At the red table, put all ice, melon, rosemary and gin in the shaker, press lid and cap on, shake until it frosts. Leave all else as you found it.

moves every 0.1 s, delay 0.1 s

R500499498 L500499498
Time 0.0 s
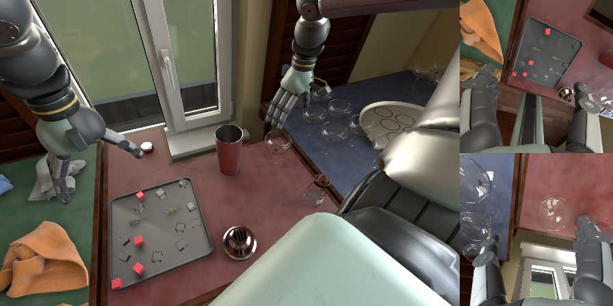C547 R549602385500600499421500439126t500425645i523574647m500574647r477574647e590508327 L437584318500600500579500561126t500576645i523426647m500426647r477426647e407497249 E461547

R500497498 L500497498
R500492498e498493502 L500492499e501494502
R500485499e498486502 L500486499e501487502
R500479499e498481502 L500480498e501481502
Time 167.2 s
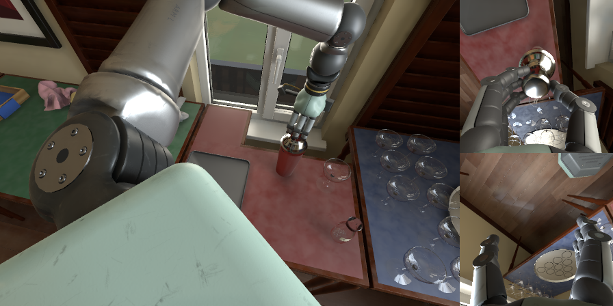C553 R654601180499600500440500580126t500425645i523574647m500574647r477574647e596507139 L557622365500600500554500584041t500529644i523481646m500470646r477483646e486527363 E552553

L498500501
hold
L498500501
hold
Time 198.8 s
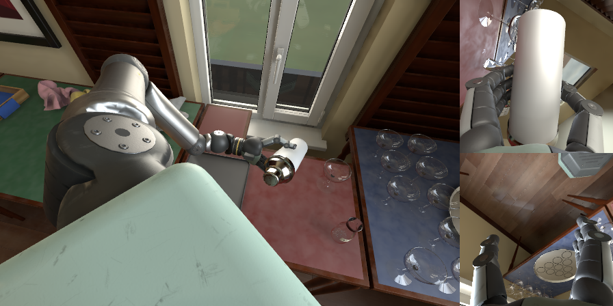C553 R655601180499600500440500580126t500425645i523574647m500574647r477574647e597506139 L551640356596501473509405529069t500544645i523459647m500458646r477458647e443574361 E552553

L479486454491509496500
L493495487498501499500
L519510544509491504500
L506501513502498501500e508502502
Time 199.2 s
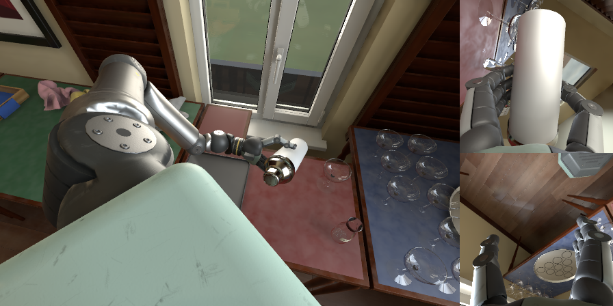C553 R655601180499600500440500580126t500425645i523574647m500574647r477574647e596506139 L549639351596500471510406531069t500544645i523459647m500458646r477458647e439574360 E552553

L480487456491509495500e492497498
L494496489498502499500
L520511546509490505500
L506500512502498501500
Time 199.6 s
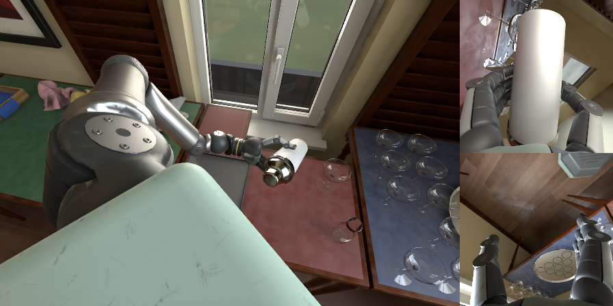C553 R655601180499600500440500580126t500425645i523574647m500574647r477574647e597507139 L551640356596501473509405529069t500544645i523459647m500458646r477458647e443575361 E552553

L479487454491510495500
L492496487498502499500e498499500
L519510545509490505500e517503505
L506500513503498501500
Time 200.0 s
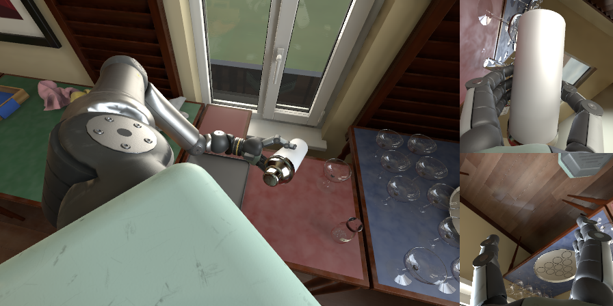C553 R655601180499600500440500580126t500425645i523574647m500574647r477574647e597506139 L551640355596501473509405529069t500544645i523459647m500458646r477458647e443574361 E552553

L480487455491509496500
L494497488498502499500
L519511544509491504500
L505501512502498501500
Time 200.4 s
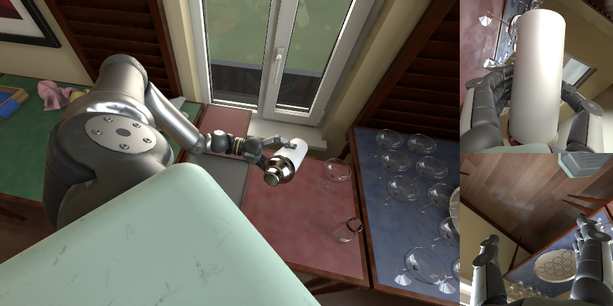C553 R655601180499600500440500580126t500425645i523574647m500574647r477574647e597507139 L551640356596501473509405529069t500544645i523459647m500458646r477458647e443575361 E552553

L479486455491509496500e490495498
L493495488498502499500
L519510543509491504500
L505501511502498501500
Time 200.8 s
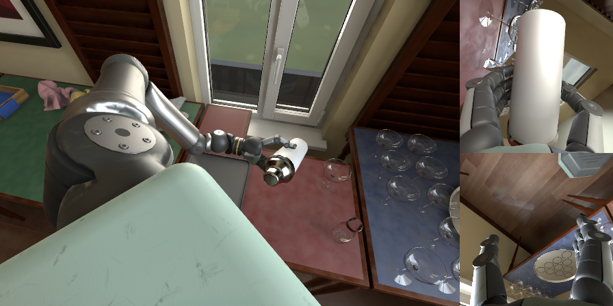C553 R655601180499600500440500580126t500425645i523574647m500574647r477574647e597507139 L551640356596501473509405529069t500544645i523459647m500458646r477458647e443575361 E552553

L479486455491509496500
L493496487498502499500
L520511545509490504500e519504505
L505501511502498501500e507502502
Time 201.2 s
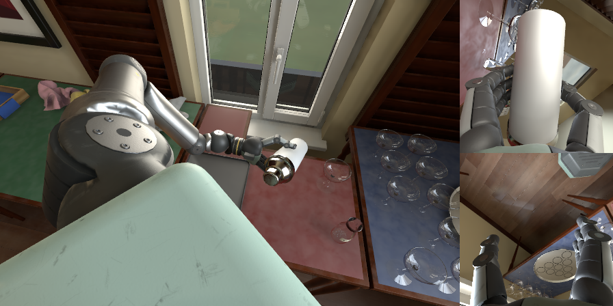C553 R655601180500600500440500580126t500425645i523574647m500574647r477574647e597507139 L551640356596501473509405529069t500544645i523459647m500458646r477458647e443575361 E552553

L480486455491510495500e488497497
L493496487498502499500e496499499
L519510546510490505500e515504504
L506500512502498501500e504501501
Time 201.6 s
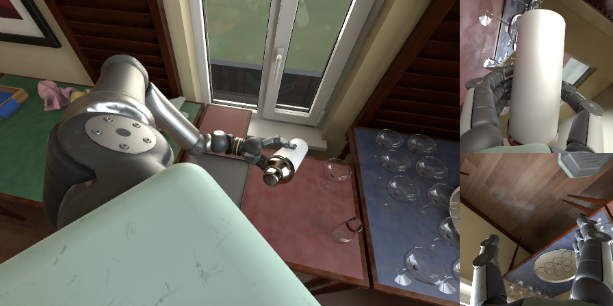C553 R655601180499600500440500580126t500425645i523574647m500574647r477574647e597507139 L551640356596501473509405529069t500544645i523459647m500458646r477458647e443574361 E552553

L479486454490509495500e488497497
L493496488498502499500
L520511546510491505500
L506501512502498501500
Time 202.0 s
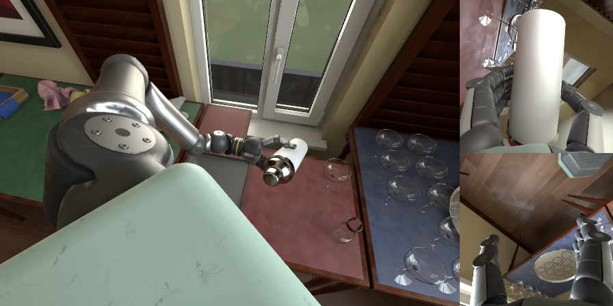C553 R655601180499600500440500580126t500425645i523574647m500574647r477574647e597506139 L551640355596501473509405529069t500544645i523459647m500458646r477458647e443574361 E552553

L480487456491509495500
L493496487498502499500
L519510545509490505500e517501505
L505500511502498501500
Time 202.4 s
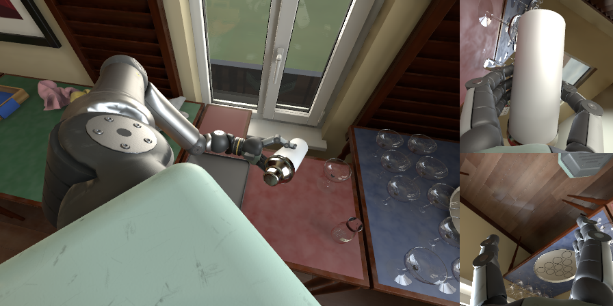C553 R655601180499600500440500580126t500425645i523574647m500574647r477574647e597506139 L551640356596501473509405529069t500544645i523459647m500458646r477458647e443574361 E552553

L480486455491509495500
L493497487498502499500
L522512551511489505500
L526513556511490505500
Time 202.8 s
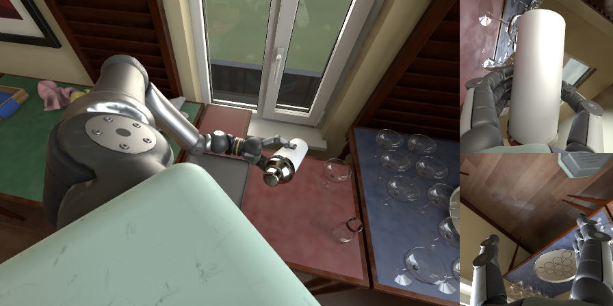C553 R655601180499600500440500580126t500425645i523574647m500574647r477574647e597507139 L551640356596501474509405529069t500544645i523459647m500458646r477458647e443575361 E552553

L511506523504496503500
hold
hold
hold
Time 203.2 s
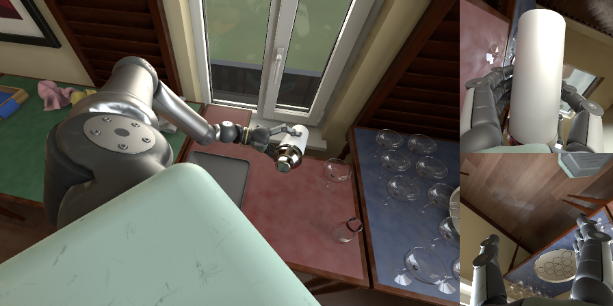C553 R654601180499600499440500580126t500425645i523574647m500574647r477574647e596506138 L556644365598507480511403523069t500544645i523459647m500458646r477458647e444575361 E552553

L499498500
L489493477496504498500
L471481435488512493500e483495496
L477484451
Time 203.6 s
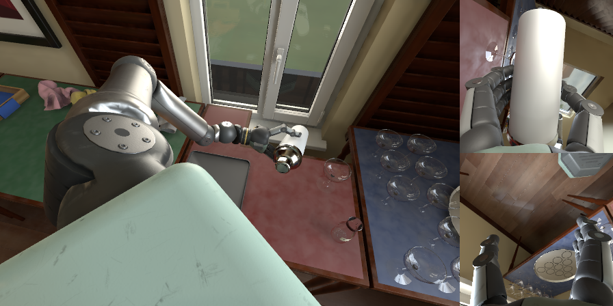C553 R654601180499600500440500580126t500425645i523574647m500574647r477574647e596506138 L552641358597503475510404527069t500544645i523459647m500458646r477458647e440574360 E552553

L511505526505494502500
L518509538507493504500
L490492476495506497500
L482489463493508496500
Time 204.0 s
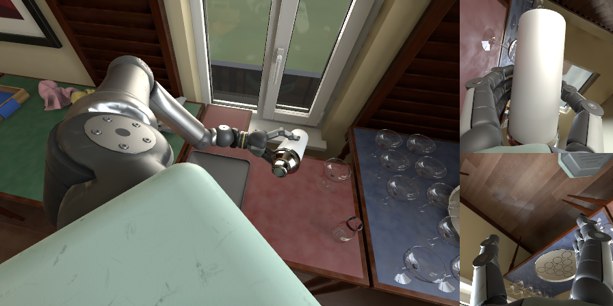C553 R655601180499600500440500580126t500425645i523574647m500574647r477574647e597507139 L553641360597503476510404527069t500544645i523459647m500458646r477458647e443575361 E552553

L509505525505494503500e510501503
L516507537
L489491473495506497500
L482489462493508496500
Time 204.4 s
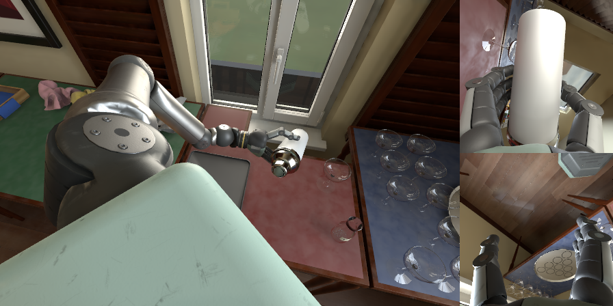C553 R655601180499600500440500580126t500425645i523574647m500574647r477574647e597507139 L552641358597503475510404528069t500544645i523459647m500458646r477458647e441574360 E552553

L510505525505494503500
L516507537
L489491476495505497500
L482490462
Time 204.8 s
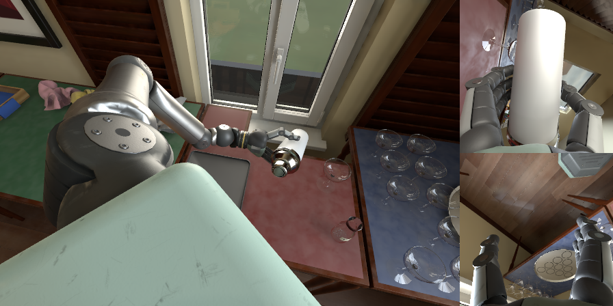C553 R655601180499600500440500580126t500425645i523574647m500574647r477574647e597507139 L553641360597503476510404527069t500544645i523459647m500458646r477458647e442574361 E552553

L510506526505494503500e511502503
L516508537508493504500e516502505
L489490474495506497500e496499499
L482489461492507496500
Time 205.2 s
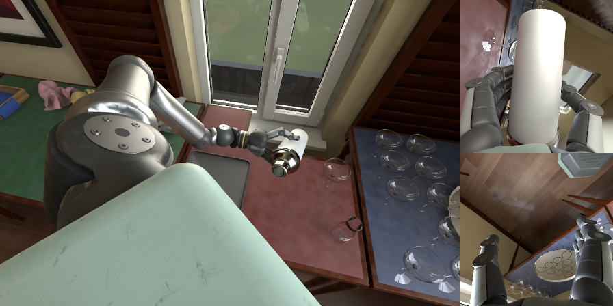C553 R655601180499600500440500580126t500425645i523574647m500574647r477574647e596507139 L552641358597503475510404528069t500544645i523459647m500458646r477458647e441574360 E552553

L510505525505494503500
L516507536
L488490473495506497500
L482490462
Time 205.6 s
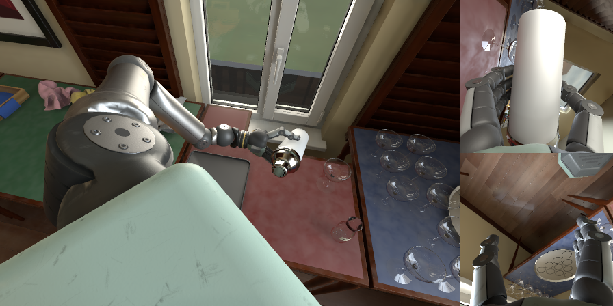C553 R655601180499600500440500580126t500425645i523574647m500574647r477574647e596507139 L552641358597503475510404528069t500544645i523459647m500458646r477458647e440574360 E552553

L509506524505494502500e511503503
L516507537508492503500
L489490473495506497500
L482489462
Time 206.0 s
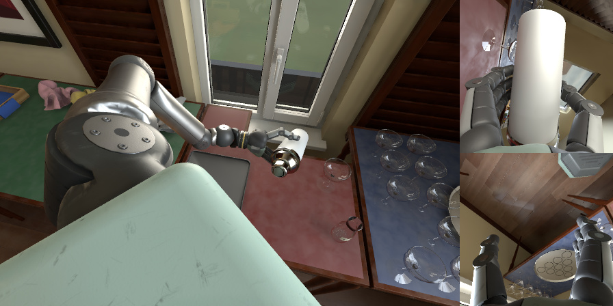C553 R655601180499600500440500580126t500425645i523574647m500574647r477574647e596506139 L552641358597502475509404527069t500544645i523459647m500458646r477458647e441574360 E552553

L509505524505494503500
L516507537507492503500
L489491474495506497500
L482490462493508497500
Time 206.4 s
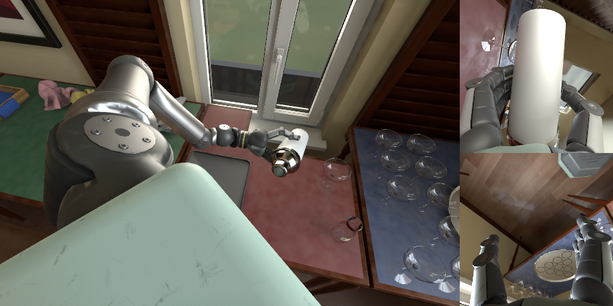C553 R655601180499600500440500580126t500425645i523574647m500574647r477574647e596506139 L552641358597502475509404528069t500544645i523459647m500458646r477458647e441574360 E552553

L509505523505494503500e510501503
L515507536507493503500
L489490475495506497500
L482489462492507497500
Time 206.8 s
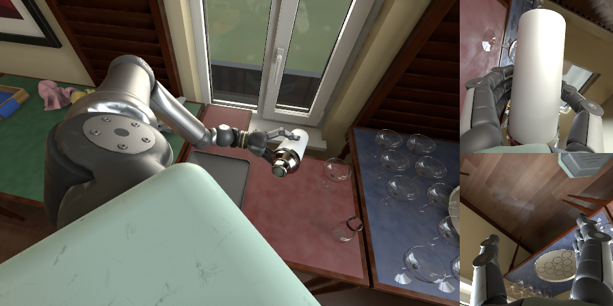C553 R655601180499600500440500580126t500425645i523574647m500574647r477574647e596507139 L552641358597502475510404527069t500544645i523459647m500458646r477458647e441574360 E552553

L509505523505494503500
L515507536508493503500
L488490473495506497500
L482490461
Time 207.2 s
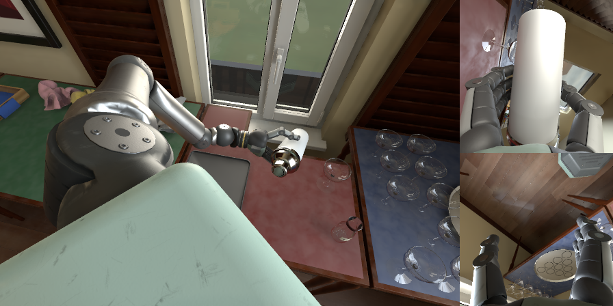C553 R655601180499600500440500580126t500425645i523574647m500574647r477574647e597507139 L553641360597503476510404526069t500544645i523459647m500458646r477458647e443574361 E552553

L509505523504494502500e511502503
L527514560512488506500
L519509540508493504500
hold
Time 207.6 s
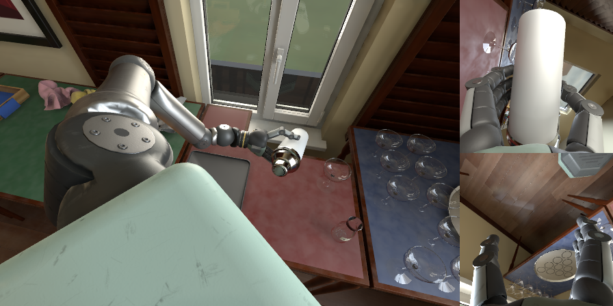C553 R655601180499600500440500580126t500425645i523574647m500574647r477574647e597507139 L556643365598506480511403523069t500544645i523459647m500458646r477458647e445575362 E552553

L498498499500499500500
hold
hold
hold
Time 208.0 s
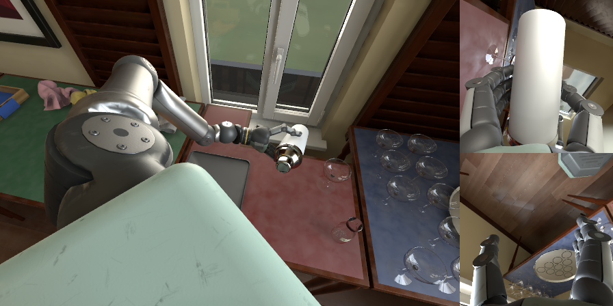C553 R654601180499600500440500580126t500425645i523574647m500574647r477574647e596506139 L556643366598506481511403523069t500544645i523459647m500458646r477458647e445575361 E552553

L500501500495500503500
L500501500489500506500
L499500500484499508500
L499501499481499509500
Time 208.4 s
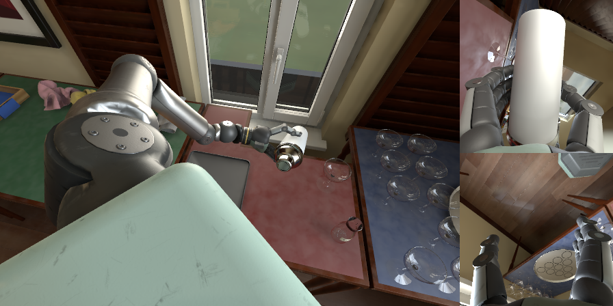C553 R655601180499600500440500580126t500425645i523574647m500574647r477574647e596506139 L556644366598510481517407533069t500544645i523459647m500458646r477458647e443573361 E552553

L500502499480499510500
L500502500480500510500
L500502500480500510500
L500503500480499511500
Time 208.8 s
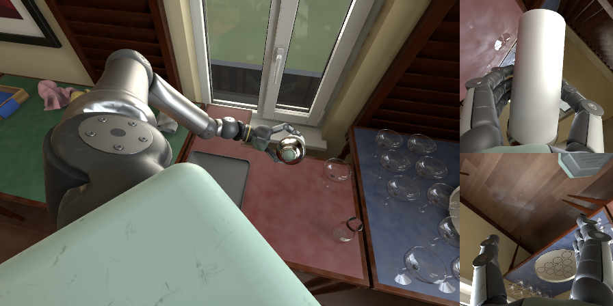C553 R655601180499600500440500580126t500425645i523574647m500574647r477574647e596506139 L556646366595519477529425559069t500544645i523459647m500458646r477458647e442571362 E552553

L500502499480499511500
L499502499480499510500
L499502500480499510500
L500502500480500510500e508498503
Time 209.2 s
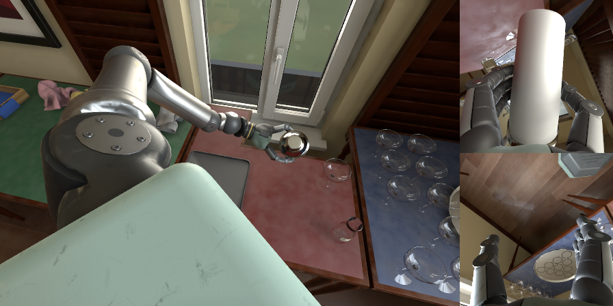C553 R655601180499600500440500580126t500425645i523574647m500574647r477574647e596506139 L556648366592526471538452579069t500544645i523459647m500458646r477458647e442569362 E552553

L501502501480500510500
L500503500480500510500
L499503500480499511500
L499504500481499510500
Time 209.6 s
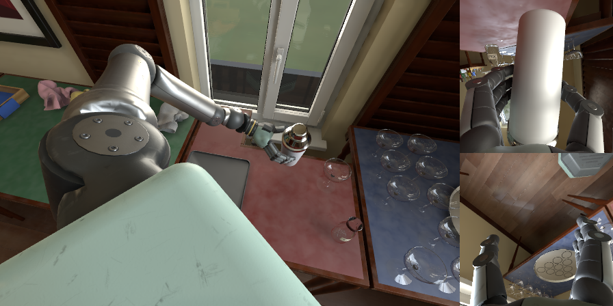C553 R655601180499600500440500580126t500425645i523574647m500574647r477574647e596506139 L556650366588531463543485589069t500544645i523459647m500458646r477458647e445569363 E552553

L500510500487500506500
L500517499494500503500
L500517500
L499512500500500500500
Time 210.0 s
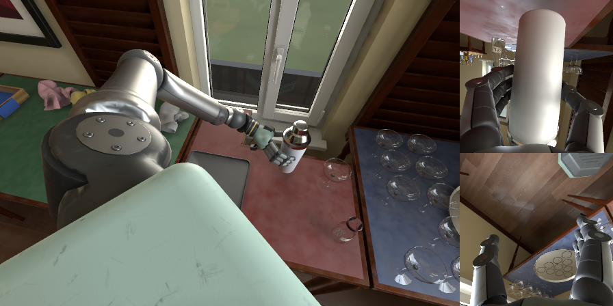C553 R655601180499600500440500580126t500425645i523574647m500574647r477574647e596506139 L557656366585532458543503590069t500544645i523459647m500458646r477458647e449574363 E552553

L498506499
L499500499
hold
hold
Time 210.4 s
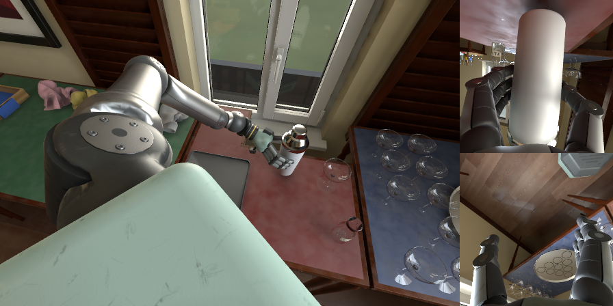C553 R655601180499600500440500580126t500425645i523574647m500574647r477574647e596506139 L557658366585532458543503590069t500544645i523459647m500458646r477458647e450576362 E552553

hold
hold
hold
hold
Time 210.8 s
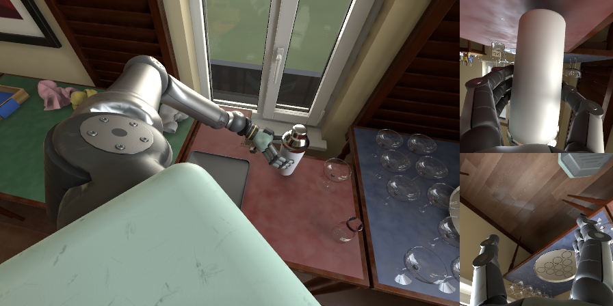C553 R655601180499600500440500580126t500425645i523574647m500574647r477574647e596506139 L557658366585532458543503590069t500544645i523459647m500458646r477458647e450576362 E552553

L499497499
hold
hold
hold
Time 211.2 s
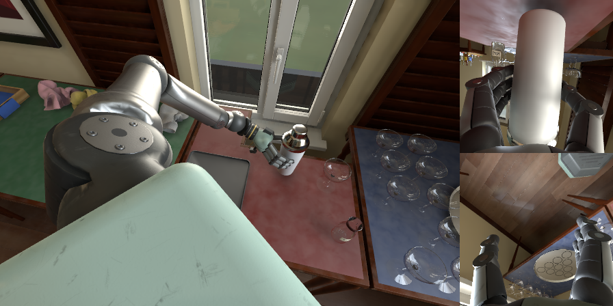C553 R655601180499600500440500580126t500425645i523574647m500574647r477574647e596506139 L557658366585532458543503590069t500544645i523459647m500458646r477458647e450575362 E552553

hold
hold
hold
L499499500
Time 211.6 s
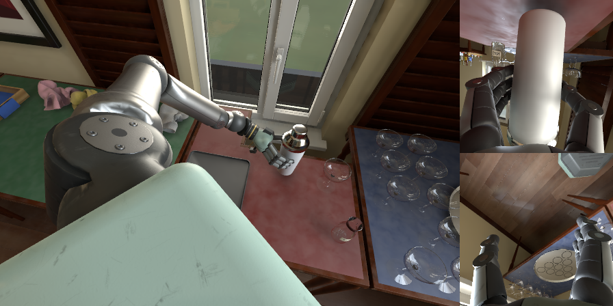C553 R655601180499600500440500580126t500425645i523574647m500574647r477574647e596506139 L557658366585532458543503590069t500544645i523459647m500458646r477458647e450575362 E552553

L499501500
L499503499
L499504499
L498504500
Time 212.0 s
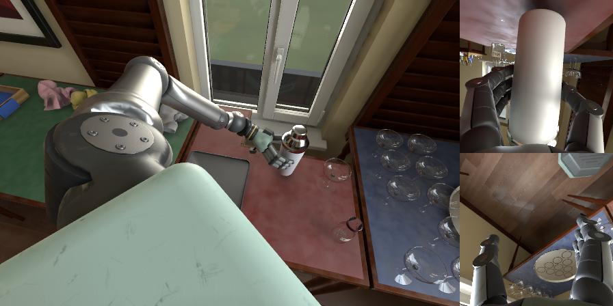C553 R655601180499600500440500580126t500425645i523574647m500574647r477574647e596506139 L557660366585532458543503590069t500544645i523459647m500458646r477458647e451577362 E552553

L498504500
L499504499
L499498499
hold
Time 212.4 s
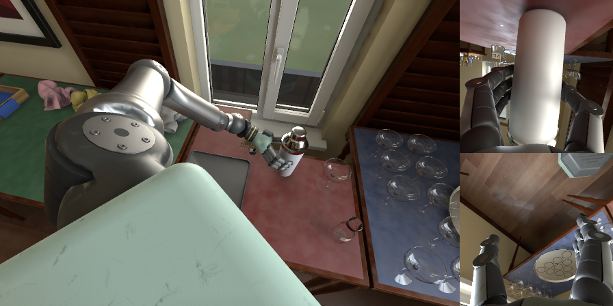C553 R655601180499600500440500580126t500425645i523574647m500574647r477574647e596506139 L557661366585531458543503590069t500544645i523459647m500458646r477458647e451578362 E552553

hold
hold
hold
hold
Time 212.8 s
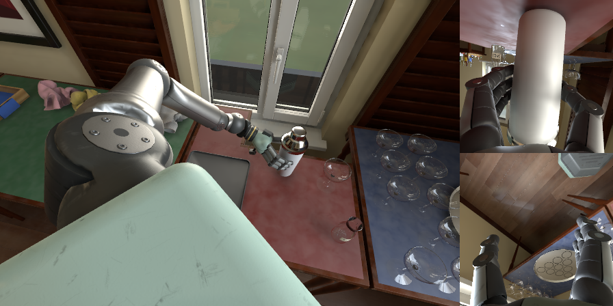C553 R655601180499600500440500580126t500425645i523574647m500574647r477574647e596506139 L556661366585532458543503590069t500545645i523459647m500458646r477458647e451577362 E552553

hold
hold
hold
hold
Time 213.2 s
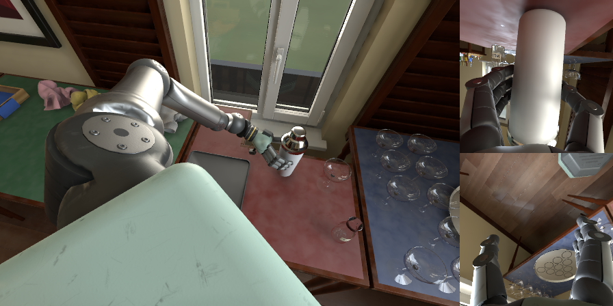C553 R655601180499600500440500580126t500425645i523574647m500574647r477574647e596506139 L556661366585532458543503590069t500545645i523459647m500458646r477458647e451577362 E552553

Lt500474495i500516497m500516499
L500499499t500488499i500508499m500507500r500507500
Lt500501500i500500501m500500501r500500501
Li500499500m500499500r500499500
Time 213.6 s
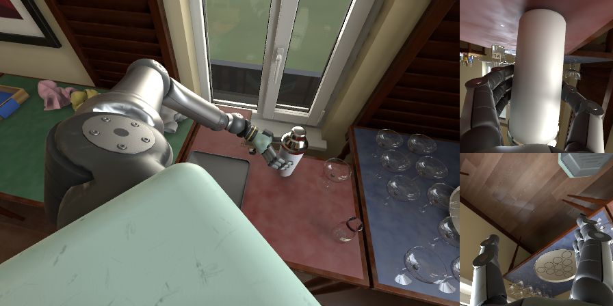C553 R655601180499600500440500580126t500425645i523574647m500574647r477574647e596506139 L557661366585532458543503590070t500545645i523459646m500458647r477458647e451577362 E552553

Li500499500m500499500r500499500
Lt500501500
Li500499500m500499500r500499500
Lt500505500i500494500m500495500r500495500
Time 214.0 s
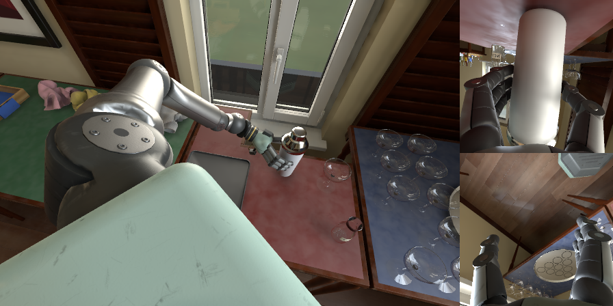C553 R655601180499600500440500580126t500425645i523574647m500574647r477574647e596506139 L557661366585532458543503590074t500547645i523457647m500456647r477456647e451577362 E552553

Lt500509500i500489500m500490500r500490499
Lt500511500i500487500m500486499r500487499
Lt500512500i500488499m500488499r500488499
Lt500512500i500490500m500490500r500490500
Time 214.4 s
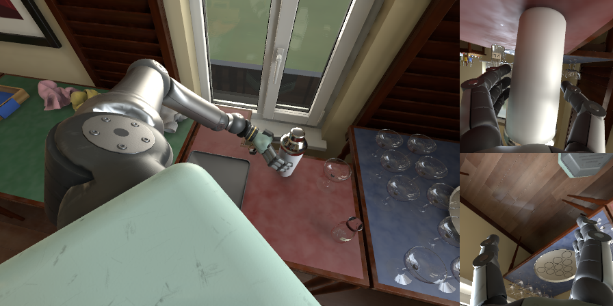C553 R655601180499600500440500580126t500425645i523574647m500574647r477574647e596506139 L557661366585532458543503590092t500555645i523446647m500445647r477446647e451577362 E552553

Lt500508500m500495500
Li500496500
Lt500501500
hold
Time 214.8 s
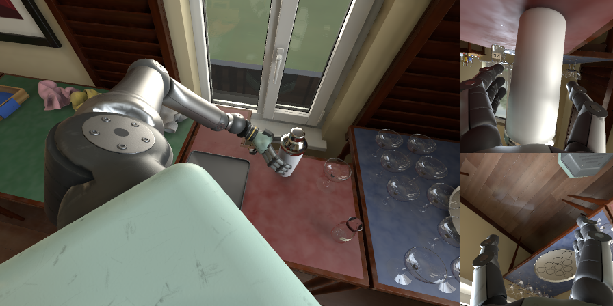C553 R655601180499600500440500580126t500425645i523574647m500574647r477574647e596506139 L557661366585532458543503590108t500563645i523438647m500438646r477438647e451577362 E552553

hold
L496499501
L492498503
L487496505
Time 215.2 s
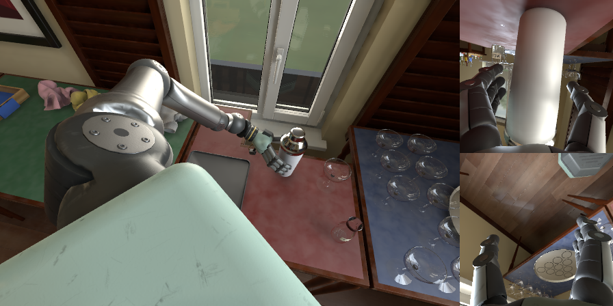C553 R655601180499600500440500580126t500425645i523574647m500574647r477574647e596506139 L556661367585532458543503590108t500564645i523438647m500438646r477438647e450577362 E552553

L481494508
L476494511
L474493511
L473489512
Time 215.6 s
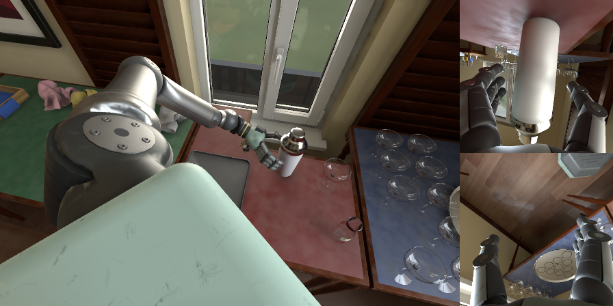C553 R655601180499600500440500580126t500425645i523574647m500574647r477574647e596506139 L547659371585532458543503590108t500564645i523438647m500438646r477438647e445574362 E552553

L470482513
L470475514
L473470512
L478470509
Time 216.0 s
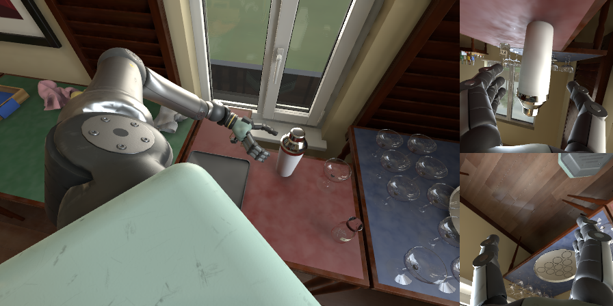C553 R655601180499600500440500580126t500425645i523574647m500574647r477574647e596506139 L535650377585532458543503590108t500564645i523438647m500438646r477438647e435567360 E552553

L482475507
L487481506
L490485504
L494491502
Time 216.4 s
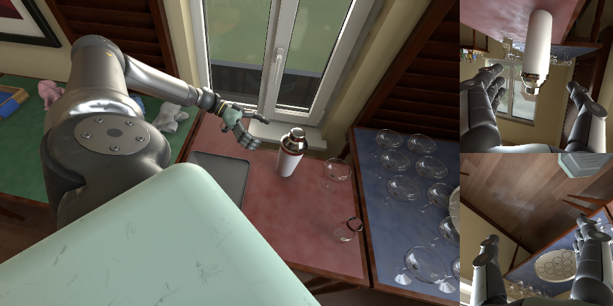C553 R655601180499600500440500580126t500425645i523574647m500574647r477574647e597506139 L528641380585532458543503590108t500564645i523438647m500438646r477438647e429561358 E552553

L498496500
hold
hold
hold
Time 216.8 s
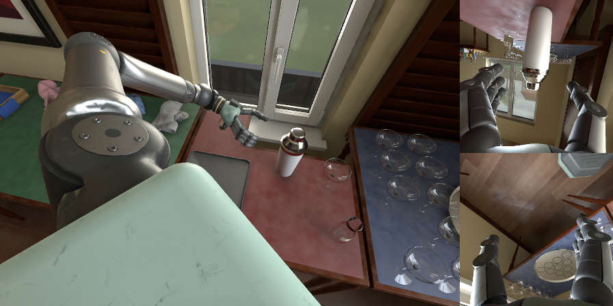C553 R655601180499600500440500580126t500425645i523574647m500574647r477574647e597506139 L527639381585532458543503590108t500564645i523438647m500438646r477438647e428561358 E552553

hold
hold
hold
hold
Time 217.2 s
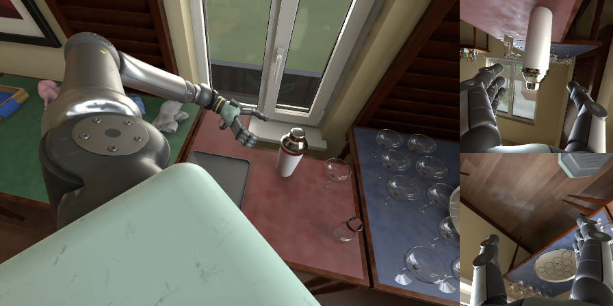C553 R655601180499600500440500580126t500425645i523574647m500574647r477574647e597506139 L527639381585532458543503590108t500564645i523438647m500438646r477438647e428561358 E552553

hold
hold
hold
hold
